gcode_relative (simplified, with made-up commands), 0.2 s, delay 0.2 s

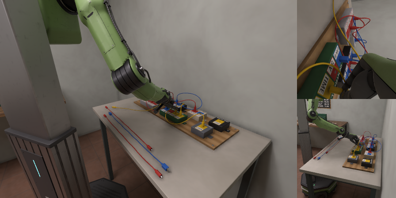R 412 -433 888, 49 -60 -63, 78 62 1, 0, tips 14 37 125, 16 54 126, 7 43 67, -10 41 60. Base. Camera -396 -580 1258, 87 35 -36, 37 -93 -2

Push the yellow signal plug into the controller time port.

G91 G1 X-2.8 Y2.6 Z0.1 A-0.1 B-0.2 C0.0 S0.4
M100 (middle) 0.0 0.0 1.2
M100 (ring) 0.0 -0.1 1.0
